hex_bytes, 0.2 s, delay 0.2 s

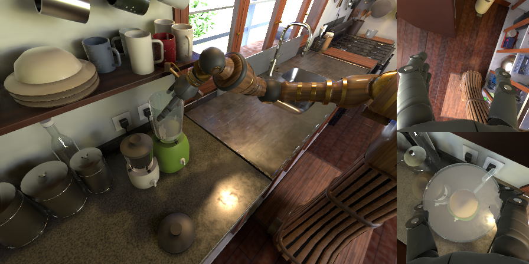R -89 402 546, -60 79 15, 23 -1 97, 126, tips 0 -75 144, 23 67 148, 0 71 146, -23 63 148. L 781 374 -178, -25 94 -24, -81 -7 59, 126, tips 0 76 145, 23 -74 147, 0 -74 147, -23 -74 147. Camera 716, 4 70 71, 100 -5 0

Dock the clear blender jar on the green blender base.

8008008008008008001A5800800800800800800800800800800800800803805802800800800000800800800800800800800800800800800800
